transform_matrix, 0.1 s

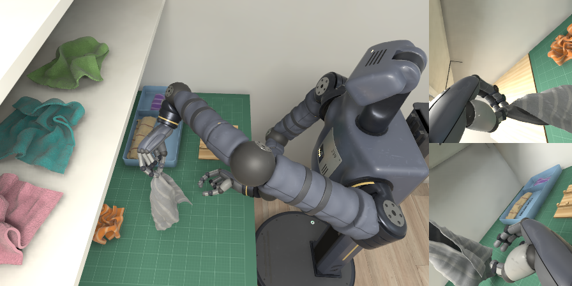R 488 12 932, 88 42 -21, 43 -90 1, 22, tips 15 28 124, 23 65 125, 6 65 125, -10 40 66, -21 39 60. L 608 77 1121, -22 54 -81, -88 -47 -7, 0, tips 16 -44 122, 24 -55 124, 6 -53 124, -10 -43 56, -22 -42 51. Base. Camera 427 546 1840, 3 -63 -78, -100 -5 0
right matrix: 0.187 0.432 0.882 0.488 0.096 -0.902 0.421 0.012 0.978 0.006 -0.210 0.932; gripper: 0.022; thumb: 0.015 0.028 0.124; index: 0.023 0.065 0.125; middle: 0.006 0.065 0.125; ring: -0.010 0.040 0.066; little: -0.021 0.039 0.060
left matrix: 0.417 -0.881 -0.222 0.608 -0.697 -0.467 0.545 0.077 -0.584 -0.072 -0.808 1.121; gripper: 0.000; thumb: 0.016 -0.044 0.122; index: 0.024 -0.055 0.124; middle: 0.006 -0.053 0.124; ring: -0.010 -0.043 0.056; little: -0.022 -0.042 0.051
base: 0.000 0.000 0.000

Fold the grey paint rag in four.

right matrix: 0.181 0.319 0.931 0.486 0.064 -0.948 0.312 0.032 0.981 0.004 -0.192 0.925; thumb: 0.014 0.028 0.124; index: 0.023 0.064 0.125
left matrix: 0.416 -0.882 -0.222 0.608 -0.697 -0.467 0.545 0.076 -0.584 -0.072 -0.808 1.120; thumb: 0.016 -0.049 0.120; index: 0.023 -0.052 0.123; middle: 0.006 -0.051 0.123; ring: -0.010 -0.042 0.056; little: -0.022 -0.041 0.051
